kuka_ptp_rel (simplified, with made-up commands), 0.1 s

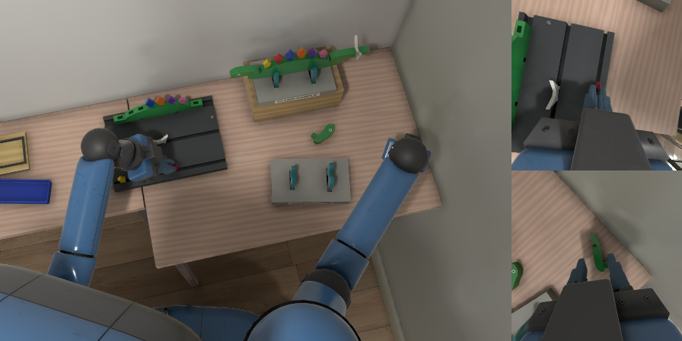R joints 30 18 83 0 -76 -12, 561 -496 59, 36 -21 -91, -32 -94 9, 40. L joints -8 7 94 27 -88 -65, 506 57 49, 13 -48 -87, -96 -26 0, 6. Torso joints 711. Base. Camera 79 -159 1336, 32 1 -95, 5 -100 1

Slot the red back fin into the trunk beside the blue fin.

L: PTP_REL {A1 2.31, A2 -0.95, A3 -0.85, A4 4.53, A5 1.61, A6 -3.21}
L: GRIP(0.0)
